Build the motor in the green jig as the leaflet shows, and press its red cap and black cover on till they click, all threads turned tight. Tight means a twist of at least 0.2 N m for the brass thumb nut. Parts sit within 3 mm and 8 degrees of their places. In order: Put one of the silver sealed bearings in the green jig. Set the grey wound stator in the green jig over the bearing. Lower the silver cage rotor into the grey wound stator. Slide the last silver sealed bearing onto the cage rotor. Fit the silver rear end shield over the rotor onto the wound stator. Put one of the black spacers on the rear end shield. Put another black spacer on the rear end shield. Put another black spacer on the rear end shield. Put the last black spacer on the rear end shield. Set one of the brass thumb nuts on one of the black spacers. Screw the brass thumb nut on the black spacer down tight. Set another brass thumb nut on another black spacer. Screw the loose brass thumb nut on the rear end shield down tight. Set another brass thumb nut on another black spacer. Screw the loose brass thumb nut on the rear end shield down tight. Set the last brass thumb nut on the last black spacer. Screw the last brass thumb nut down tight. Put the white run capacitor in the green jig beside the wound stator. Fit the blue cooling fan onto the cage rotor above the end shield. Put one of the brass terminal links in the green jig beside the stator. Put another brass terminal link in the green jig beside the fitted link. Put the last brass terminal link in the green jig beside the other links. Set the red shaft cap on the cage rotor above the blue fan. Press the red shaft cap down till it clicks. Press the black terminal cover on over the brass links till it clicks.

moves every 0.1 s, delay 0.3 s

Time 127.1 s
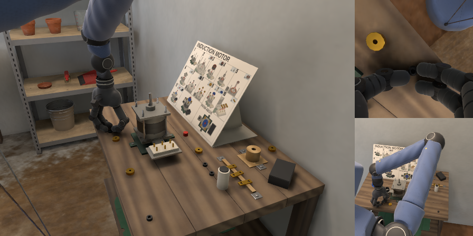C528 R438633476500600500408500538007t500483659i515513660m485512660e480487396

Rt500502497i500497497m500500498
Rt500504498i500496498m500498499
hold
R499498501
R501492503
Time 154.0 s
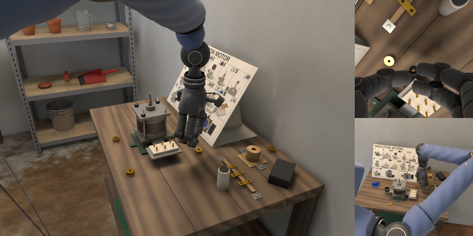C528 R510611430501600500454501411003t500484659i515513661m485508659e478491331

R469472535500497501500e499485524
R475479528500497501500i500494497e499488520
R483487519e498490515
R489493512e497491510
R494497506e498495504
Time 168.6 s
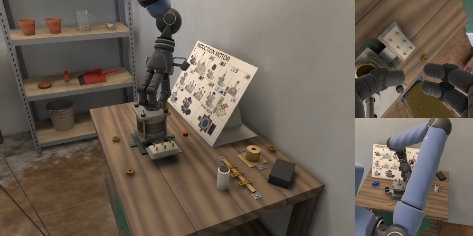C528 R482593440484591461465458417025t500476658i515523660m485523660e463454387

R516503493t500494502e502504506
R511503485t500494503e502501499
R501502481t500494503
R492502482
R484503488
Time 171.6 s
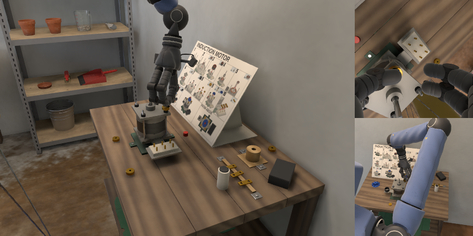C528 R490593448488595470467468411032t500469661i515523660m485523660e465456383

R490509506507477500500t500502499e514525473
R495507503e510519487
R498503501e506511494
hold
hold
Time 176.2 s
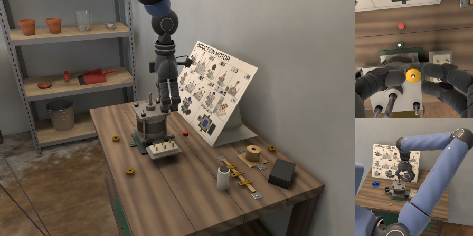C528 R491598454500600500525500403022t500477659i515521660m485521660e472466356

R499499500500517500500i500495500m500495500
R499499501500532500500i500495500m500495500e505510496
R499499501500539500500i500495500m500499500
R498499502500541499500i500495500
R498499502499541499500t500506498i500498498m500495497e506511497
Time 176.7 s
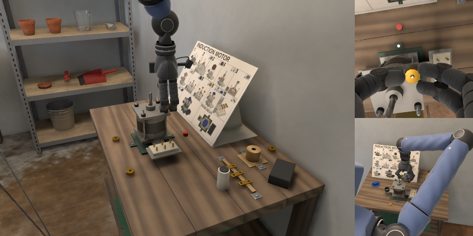C528 R491598454500600500514500401016t500476659i515514660m485515661e473467355

R498499502500540500500t500513494i500494495m500489494
R498499502500540500500t500518491i500490493m500483491e505511497
R498499501500538500500t500518490i500488492m500480488
R498499502500523500500t500519490i500488493m500478488
R498500502499508500500
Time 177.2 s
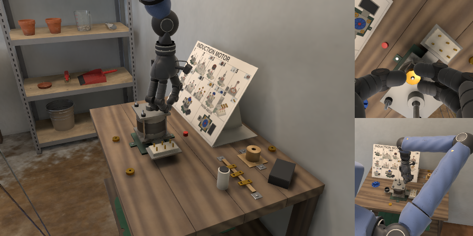C528 R492598453500600500441500419012t500478658i515509659m485517662e475473353

Ri500489494m500477487
hold
Rt500514492i500492495m500482490
R498499502t500505497i500497498m500494497
Rt500499500i500501500m500501500
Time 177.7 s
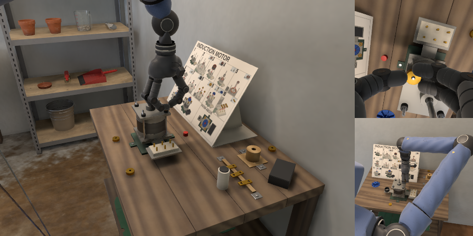C528 R491598453500600500416500446011t500479659i515507659m485518663e476475353

R499498503t500498500i500503500m500502500
R499497503500497500500t500496500i500504500m500504500
R499497503500482500500t500495500i500505500m500505500
R498498502501467500500t500495500i500516500m500507498e496492503
R497498502501460500500t500499500i500518500m500504498
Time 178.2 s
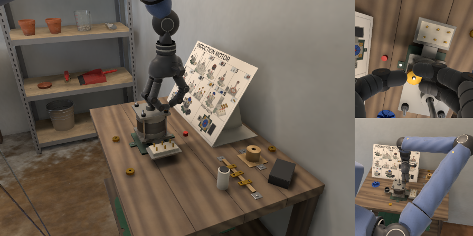C528 R492598453500600500416500445013t500478659i515508659m485519663e476475353

R497497501500458500500t500501500i500514501m500501498
R498499500500459500500i500504501
R499500501500460500500i500498501e496491504
R499498501500460500500
R498497501500462500500m500499500
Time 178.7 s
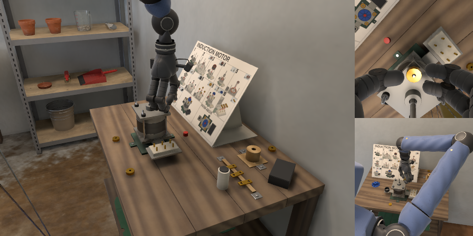C528 R491597454500600500467500406029t500474659i515526659m485525661e474471354

R498499501500476500500
hold
hold
hold
R499499500t500504500i500496500m500495500
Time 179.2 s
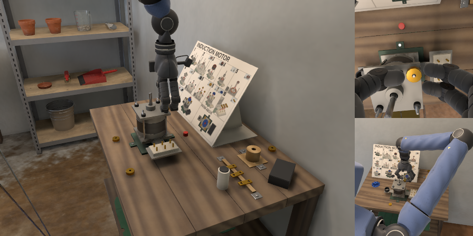C528 R491598454500600500526500403026t500475659i515524660m485524660e472466357

R499500499i500495500
Rt500504500i500495500m500495500
R498500500t500499500i500495500m500495500
Ri500495500m500495500
R499500500500503500500i500495500m500495500
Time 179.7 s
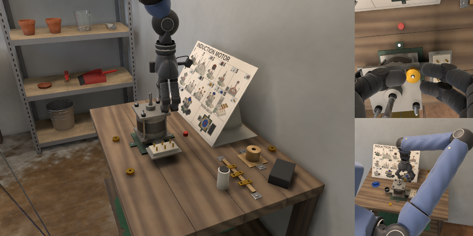C528 R491598454500600500525500403020t500477659i515520660m485520660e472467356

R499500500500518500500i500495500m500495500
R499500500500535499500i500495500m500498500e505510496
R499499501500542499500i500495500m500500499
R499499502500543500500i500495500
R498499501500543500500t500506498i500498498m500494497e506512497
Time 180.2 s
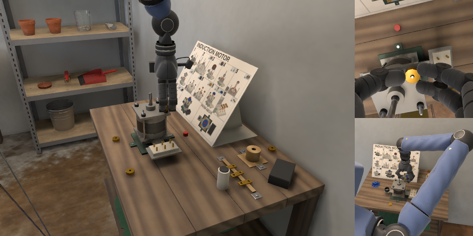C528 R491598453500600500506500400015t500476659i515513660m485514661e473468355

R498499502500540500500t500513494i500494495m500488494
R498499502500525500500t500518491i500490493m500483491
Rt500518490i500489492m500480489
Rt500518490i500488492m500478488
hold
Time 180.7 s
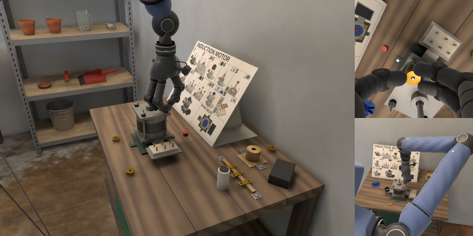C528 R492598453500600501434500425012t500478658i515508659m485517662e475473353

Rt500514493i500491494m500483491
R498499502t500505498i500498499m500494498
R498498502t500499500i500502500m500501500
R498497502t500498500i500504501m500502500
R498497503499498500500t500496500i500505501m500504500
R498497503500486500500t500495500i500506501m500505500
R497498502500473500500t500495500i500516500m500506499e497493503
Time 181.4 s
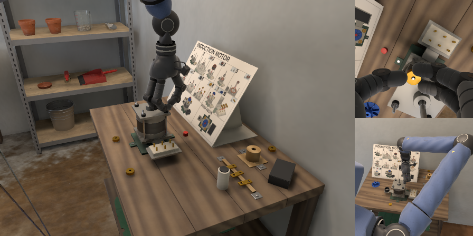C528 R492598453500600501432500426011t500479658i515507659m485518662e476474352

R497498501500468500500t500499500i500519500m500503498
R498498501500467500500t500501500
R499499501500467500500i500504501
R499498501500467500500i500498501e496492503
R498498501500468500500
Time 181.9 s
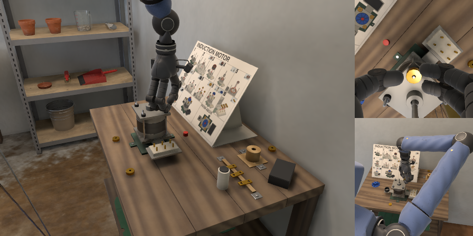C528 R491598454499600500459500409027t500473658i515521659m485524661e474471354

R498498501501470500500
R498499501501482500500
R499499500500494500500
hold
hold
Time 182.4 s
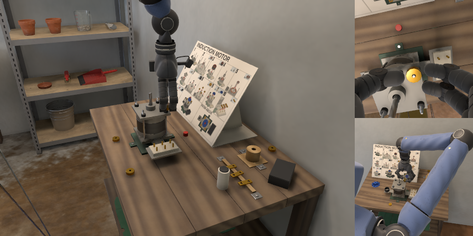C528 R491598454500600500520500402027t500475658i515524660m485524660e472467356

R498499500t500504501i500496500m500495500
R498500499i500495500
R499501499t500504501i500495500m500495500
Rt500500499i500495500m500495500
Rt500499500i500495500m500495500
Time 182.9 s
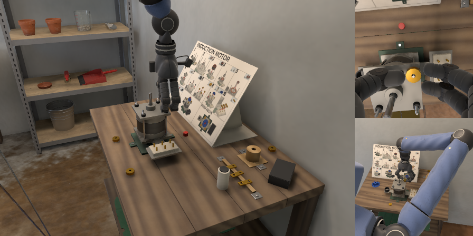C528 R491598454499600500525500403023t500476659i515522660m485522660e472467356

R499500500500503499500i500495500m500495500
R499500500500520499500i500495500m500495500e503505499
R499500500499537500500i500495500m500495500
R499500501499544500500i500495500m500499500
R499500502500546500500i500495500m500500499e506513496
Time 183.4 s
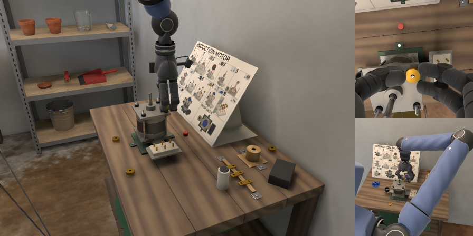C528 R491598454500600500519500402015t500477659i515515660m485514660e472467355

R499499502500546500500t500506498i500498499m500494497
R498499502500542499500t500513494i500495496m500487493
R498499502500526499500t500518490i500491493m500481489
R498499502500509500500t500518490i500490493m500478487
Rt500519490m500476486
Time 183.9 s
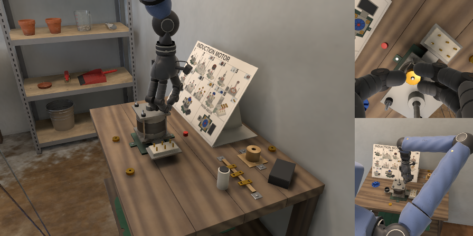C528 R492598453500600500439500421012t500478658i515508660m485517662e475472353

hold
Rt500514493i500492495m500481490
Rt500505498i500497499m500493497
R498498502t500499500i500501500m500501500
R498497502t500497500i500503500m500502500
R498497503500498500500t500496500i500504500m500504500
R498497503500485500500t500495500i500505500m500504500e498495504
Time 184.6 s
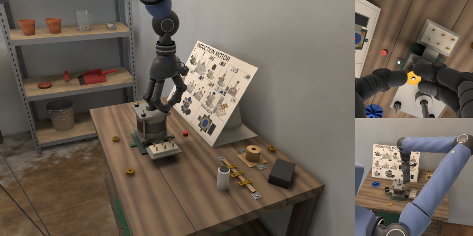C528 R492598453500600500428500431011t500479658i515508659m485517663e476474352

R498497502500472500500t500495500i500516500m500507498
R497497502500466500500t500499500i500518500m500504498
R497498501500465500500t500501500m500502498
R499499500500465500500i500504501m500499499e496492504
R499499501500465500500i500498501
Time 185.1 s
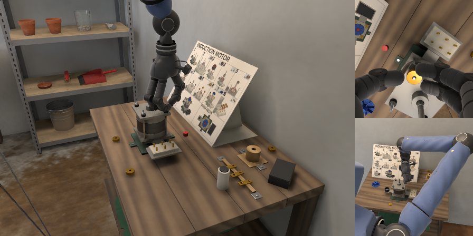C528 R492598454500600500444500417022t500474658i515514659m485523662e475472354

R498498501500466500500
R498498501500469500500
R499498501501481500500
R499499500500493500500
hold
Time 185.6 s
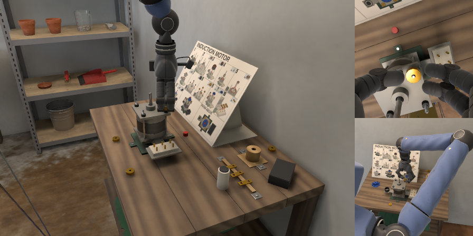C528 R491598454500600500508500400027t500474658i515525660m485524660e473468356

hold
Rt500503501i500496500m500495500
R498500500t500504501i500495500
R499501500t500504500i500495500m500495500
R499501500t500504500i500495500m500494500
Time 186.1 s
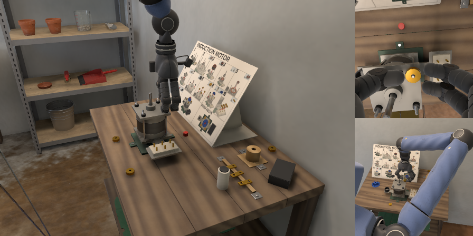C528 R491598454500600500526500403027t500475658i515524660m485524660e472467356

Rt500499500i500495500m500495500
R499500499500504500500i500495500m500494500
R499500499500521500500i500495500m500499500e503505497
R499500500500539499500t500499500i500495500
R499500501500547499500i500495500m500501499
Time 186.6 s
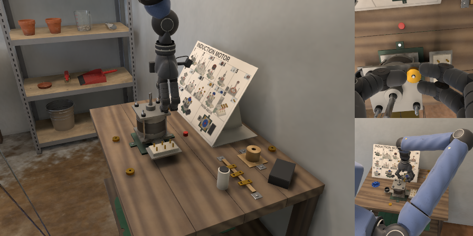C528 R491598454500600500525500403016t500478659i515516660m485516661e472467356

R499499501500545500500i500495500e506513496
R498499501500528500500t500509497i500496498m500492497
R498499502500509500500t500515493i500492495m500487494
Rt500520489i500489491m500482490
Ri500488491
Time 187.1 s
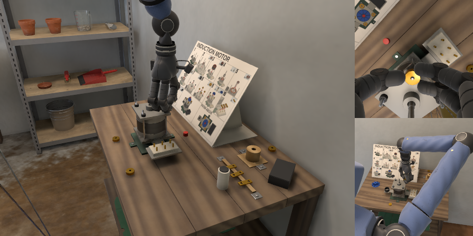C528 R492598453500600500456500410014t500476659i515509660m485517661e474471354

R498499501500501500500t500520489i500487491m500480489
R498499501500507500500
R497499501499513499500
R497499501499516499500
R497499501500516500500
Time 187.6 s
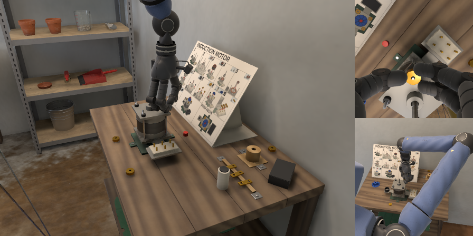C528 R492598454499600501450500413012t500479659i515509660m485517661e475472353

R498499501500512500500
R498499501500508500500
R498500502500506500500i500490493m500478488
R499499501500497500500
hold
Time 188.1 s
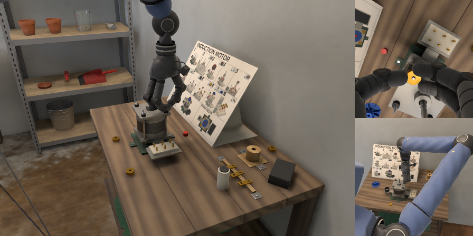C528 R492598453500600500430500429010t500479659i515507659m485518662e476474353

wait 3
R498498501t500510495i500495497m500488494
Rt500500499i500499500m500499500
Rt500498500i500502500m500501500
R498497501t500497500i500503500m500503500
R498492501t500496500i500505500m500505500
R498487500t500493500i500514500m500507499
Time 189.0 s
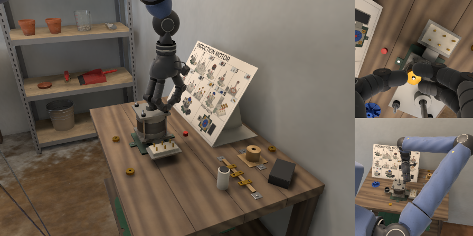C528 R492598453499600500431500428010t500479659i515507659m485518662e476474352

R495485495500499499500t500488501i500521500m500511498
R490486487500497500500t500493501i500518501
R482492475500493500500t500497500i500510501m500505499
R475500464500490500500e490497465
R470508458499489500500i500501500
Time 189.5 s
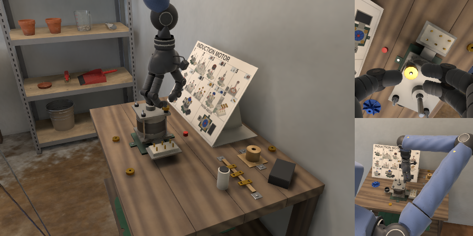C528 R490593452500600501432501427034t500469659i515523659m485527661e474472350

R469515457499488500500
R471522459500488501500
R472528461499489501500
R475535465499491501500e500521473
R479538472500492500500e502523479
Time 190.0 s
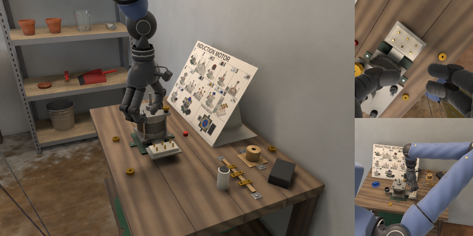C528 R476597431501600501448501415039t500468659i515530660m485530661e469472331

R485537482500495500500e506524488
R491532490499497500500
R496523496
R498513499
R498505500
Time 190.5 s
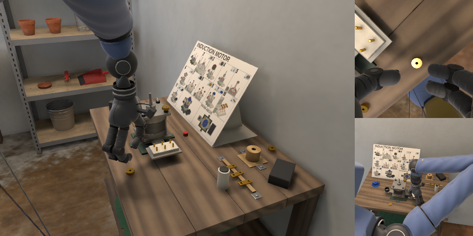C528 R466618415500600500461500408039t500468659i515530660m485530661e470483318

hold
hold
hold
R499504500t500505500i500496500m500495500
R499511500t500506500i500495500e505520494
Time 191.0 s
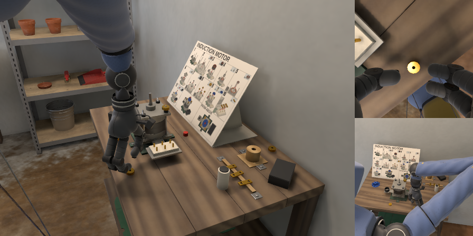C528 R465623414500600500462500408039t500468659i515530660m485530661e473488319

R500515500i500495500m500495500e507529491
R500516500t500503500i500495500m500494500e507526494
R499512500t500502500i500495500m500495500e504514497
R499507501t500502499i500495500m500494499
R498502501t500503499i500495500m500494499
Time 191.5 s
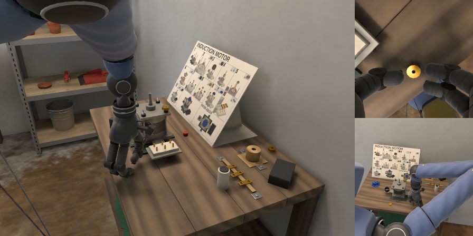C528 R466629414500600500461500408029t500474659i515525660m485525660e475495318

Rt500504500i500495500m500495500
R499499500t500504500i500495500m500495500
Rt500504500i500495500m500495500
Rt500499500i500495500m500499500
Rt500501499i500499499m500499499
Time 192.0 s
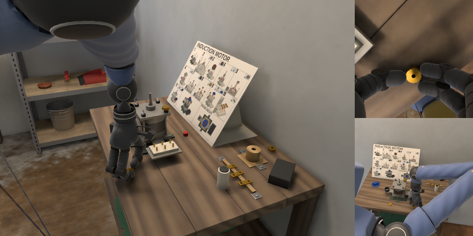C528 R466632414500600500461500408017t500478659i515518660m485517660e476498319

Rt500503498i500498498m500498498
Rt500505498m500497498
R499498501t500503499m500497499
R499491501
R499482501
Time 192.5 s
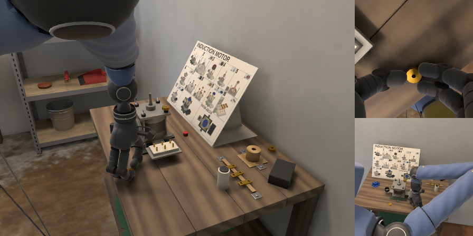C528 R466632414500600500461500408015t500478658i515516660m485516660e476498318

R499467504t500504499i500496499m500496499
R499454507e488473495
R498447513t500505498m500496498e488467500
R498444521i500496498e490467507
R499447530e494469518
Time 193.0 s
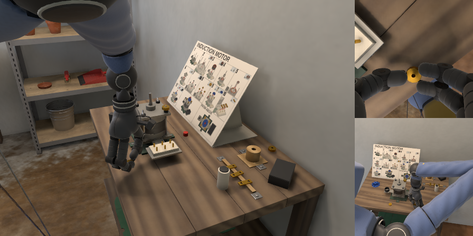C528 R466621415500600500461500408014t500479659i515516660m485515661e474494317

R500454538e498472528
R500463547e502476539
R499473554e506481546
R499484557e508488551
R499492557e509494552
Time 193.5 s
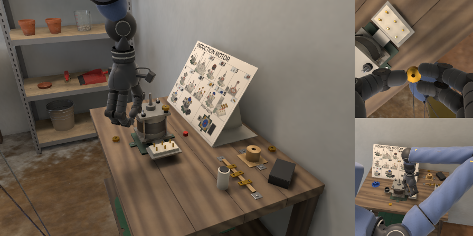C528 R466594430501600500462500408014t500479659i515515660m485515661e469475325

R498500550e509501546
R498505540e508504537
R499506526
R499505514
R499503506
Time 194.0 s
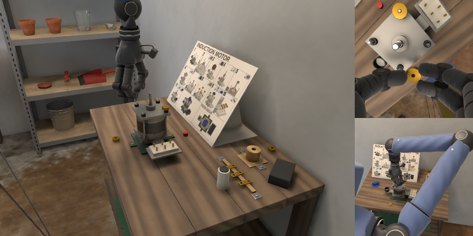C528 R465589459500600499461499408014t500479659i515515660m485515661e473468355

hold
hold
hold
R498499500502500500500
R499499500504500500500
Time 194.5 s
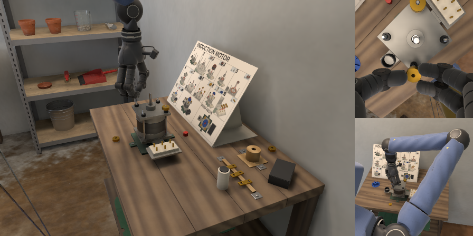C528 R466591464500600500462500408014t500479659i515515660m485515661e474470363

R500500499505500499500
R500500499506500499500
R499501499506500499500
R499501500504500499500
R498502501502500500500
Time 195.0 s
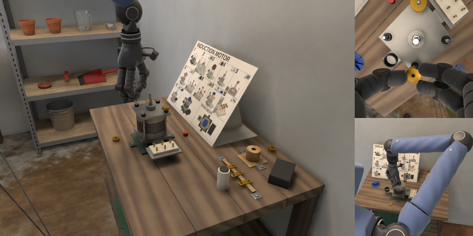C528 R466591464501600506462506408014t500479659i515515660m485515661e475471358

R498503502
R499504501
R499504500
R498504500
R498504500
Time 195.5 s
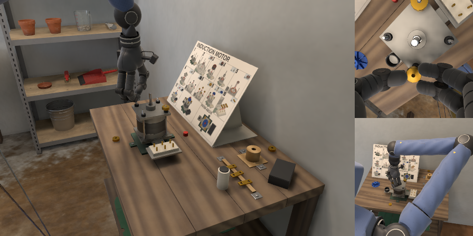C528 R466593464501599511462511408014t500479659i515515660m485515661e476475352

R499505501
R499504501
R499503501
hold
hold
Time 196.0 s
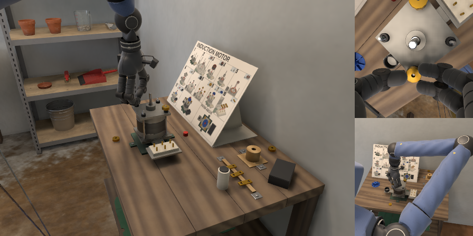C528 R466596464501599511462511408014t500479659i515515660m485515661e477477353

R499499501t500503499i500498499m500498499
Rt500501500i500499500m500499500
Rt500498500i500502500m500502500
R499498501498500500500t500497500i500503500m500503500
R500493501489500503500t500495500i500505500m500505500e501494528
R500487501480500505500i500507500m500507500e497485556
R497486497474500508500t500498500i500505500e492480570
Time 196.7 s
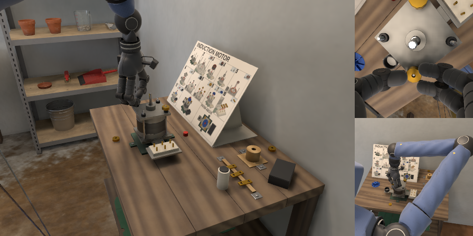C528 R466597464501599511462510408015t500478659i515516660m485516661e477477353

R493488488471500511500
R492493484475500510500t500501500e488487563
R495499486483500506500e489490544
R500502486491500503500e490489524
R505503485e490486509
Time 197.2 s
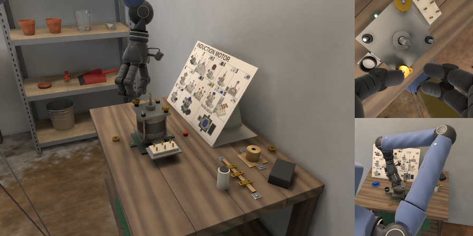C528 R464592460487595471464468413027t500474659i515523660m485523661e474469380

R503502484e489483500
R496502481e489483497
R487502484e488482500
R480502492t500500499e486482506
R479501503m500500499e489489513
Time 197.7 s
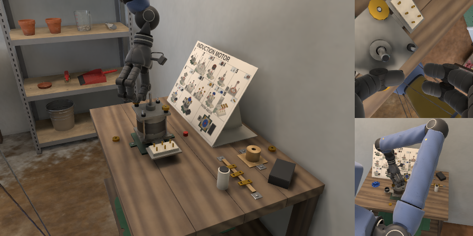C528 R465592451483590461465457417026t500475659i515523660m485524661e468461390

R482500512
R490500519
R500501521t500497502
R510501516t500495503
R517501509t500494503
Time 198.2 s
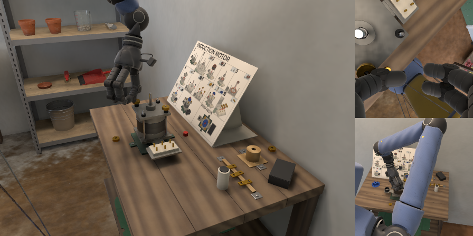C528 R457593451483590461465457417023t500478657i515523660m485523660e462453391

R518502499t500494503
R515502490t500493503
R507502483
R497502481t500495503
R488502484e500499493
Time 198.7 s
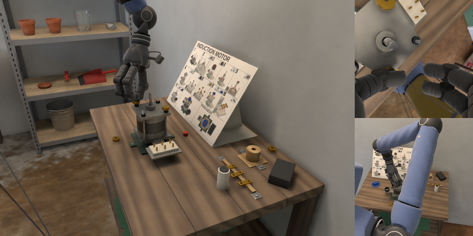C528 R464593455483591461465457416024t500477657i515523660m485523660e462454397

R480502492
R477502502t500500501
R480502512t500499501
R489502519t500498501
R500502522
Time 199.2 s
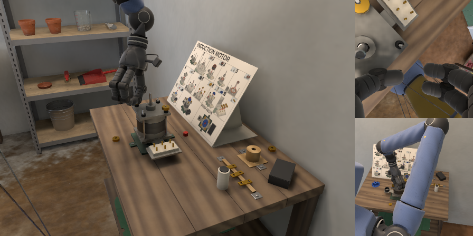C528 R461593448484591462464458417027t500474660i515523660m485523660e462452389

R510502517t500495501
R517502508t500494502
R518503498t500494502
R515503489t500494502
R506503483
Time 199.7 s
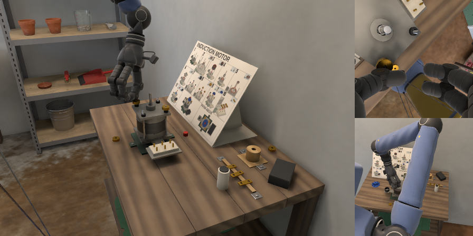C528 R460593456483591461465458416024t500477658i515523660m485523660e461454396

R497502481e501499492
R488502484
R480502492t500500501
R477502502t500501500
R480502512
